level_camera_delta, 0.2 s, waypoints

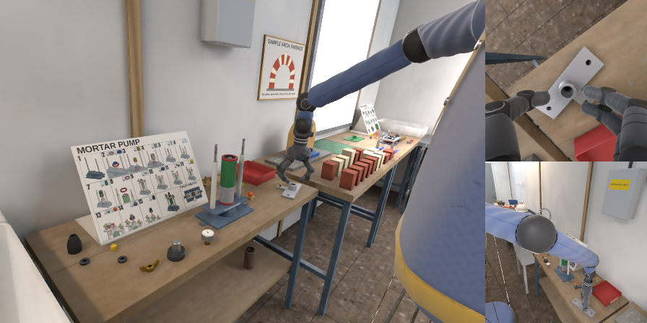R 280 473 1159, 0 100 0, -98 0 -21, 52, tips 0 -38 161, 15 37 163, -15 37 163. Base. Camera 528, 3 33 94, 100 -9 0

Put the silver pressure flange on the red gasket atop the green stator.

R500510498500500500490t500505497i500495497m500494497 B500500500
